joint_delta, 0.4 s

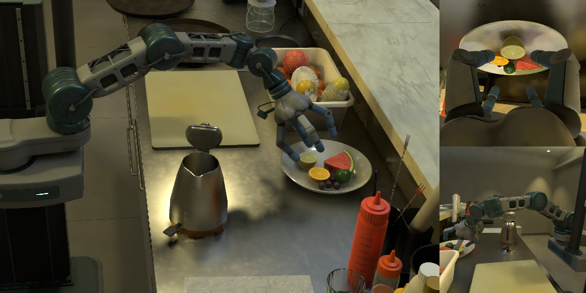R joints -97 -4 59 50 39 35 -28, 95 808 85, 43 52 -74, -21 86 47, 98, tips 0 -59 158, 58 0 157, 0 58 157, -58 0 157. Torso joints 536. Camera 1668 256 1169, -82 15 -56, 15 99 5

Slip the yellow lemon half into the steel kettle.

R508500546475484480515501t500500500i500500500m500500500r500500500
